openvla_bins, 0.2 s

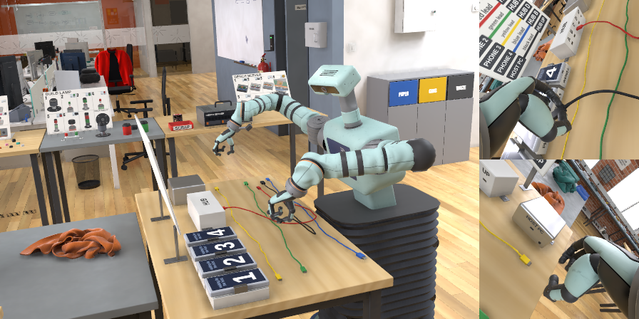R -65 -15 2089, 6 96 28, -96 13 -25, 14, tips 14 21 90, 14 58 91, 5 37 63. L 120 184 1457, 5 96 28, 92 6 -39, 2, tips 14 -28 90, 16 -49 92, 6 -38 52. Base. Camera 696, -5 -96 -28

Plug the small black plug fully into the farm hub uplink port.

128 128 128 128 128 128 46 128 128 128 128 128 128 128 128 128 115 119 163 129 155 135 0 128 128 128 128 128 128 128 128 128 128 128 128
